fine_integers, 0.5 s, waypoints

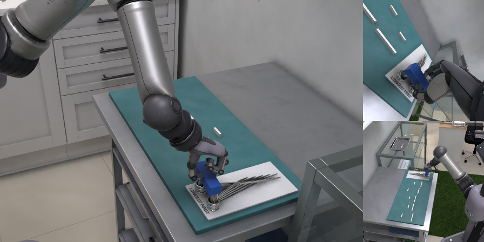R 199 -583 79, -8 -14 -99, 86 -51 0, 12, tips 15 22 92, 14 55 92, 6 38 52, -8 36 47. Base. Camera -393 -914 664, 69 47 -55, 58 -81 3
19880,-58272,7948,26550,15088,-2176,1165,1513,2213,9192,1441,5452,9232,552,3822,5223,-850,3591,4654,0,0,0

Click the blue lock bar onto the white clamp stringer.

19889,-58274,6460,26588,15097,-2190,0,1690,4578,7693,1984,3195,7742,557,3727,5306,-851,3594,4646,-6,-24,0
